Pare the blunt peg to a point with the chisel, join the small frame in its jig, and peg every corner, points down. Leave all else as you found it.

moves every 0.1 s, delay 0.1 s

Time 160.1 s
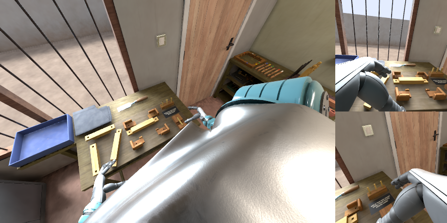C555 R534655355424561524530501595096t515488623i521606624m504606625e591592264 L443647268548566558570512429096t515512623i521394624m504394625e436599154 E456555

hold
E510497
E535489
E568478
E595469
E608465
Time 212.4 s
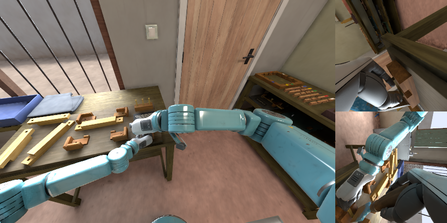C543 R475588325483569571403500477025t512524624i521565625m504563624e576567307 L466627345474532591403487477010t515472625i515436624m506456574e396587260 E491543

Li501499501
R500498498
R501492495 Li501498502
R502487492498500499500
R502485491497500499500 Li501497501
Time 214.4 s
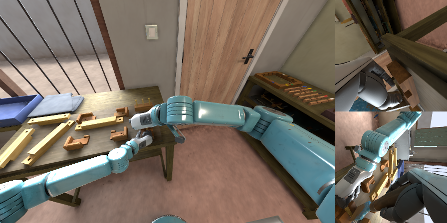C543 R474586328483571568403500477025t513524624i521565625m504563624e575565308 L466627345474532591403487477011t515472625i515434625m506456574e396587260 E491543

R500501500
R502497497
R505493495498500499500
R507489493
R507488491
R505491490
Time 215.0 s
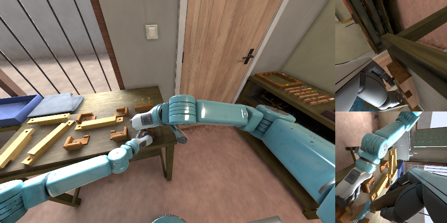C543 R476584326484572568403500477025t513524624i521565625m504563624e577564307 L466627345474532591403488477011t515472625i515435625m506456574e396587260 E491543

R504496490498500499500
R501502495
R499507502
R498510507
R499513510
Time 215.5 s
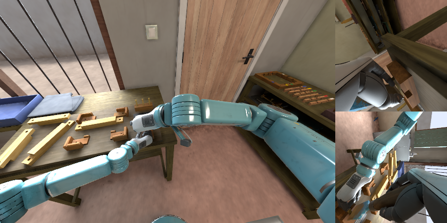C543 R478583322484573567403500477025t514524625i521565625m504563624e577564308 L466627345474532591403487477011t515472625i515434625m506456574e396587260 E491543

R498513513
R498513516 Li502499500
R498513519
R498513519
R497510514 Li502500500
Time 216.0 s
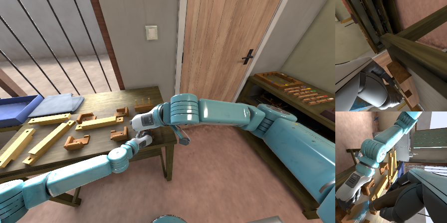C543 R477583325484573567403500476024t513523624i521564625m504562623e576564309 L465627346474532591404487477012t515472625i515433625m506456574e396587261 E491543

R497507508500501499500
R500503504
R504500501e506497500 Li501500501
R505499497e507496500
R503500494
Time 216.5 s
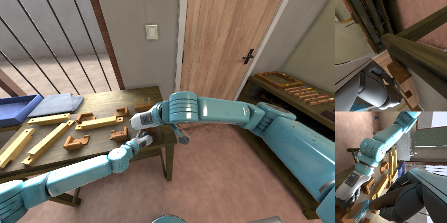C543 R477582324485573567403501477024t514524624i521565625m504562624e576562308 L466627345474532591403488477011t515472625i515435625m506456574e396587260 E491543

R501503497
R499507503
R498510507 Li502498500
R498513510499500500500
R498513513
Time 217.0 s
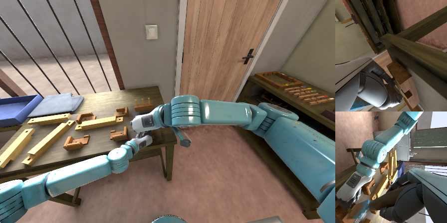C543 R477583323484572567403500477024t514524624i521564625m504562624e577563308 L466627346474532591403487477011t515472625i515435626m506456574e396587261 E491543

R498513516
R497513519
R497513519
R497511515
R498508510 Li501501500
